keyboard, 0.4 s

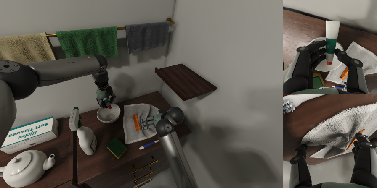R 79 622 413, -32 86 39, -94 -23 -26, 126, tips 0 -74 145, 23 74 146, 0 74 147, -23 74 146. L -220 547 519, -6 99 12, 84 -1 54, 21, tips 0 21 145, 23 -18 146, 0 -18 146, -23 -17 147. Base. Head -8 42. Camera 656, 0 67 74, 100 0 0

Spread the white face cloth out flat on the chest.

R> d31 r1 w6 e5 thumb 0 -1 -1 L> x15
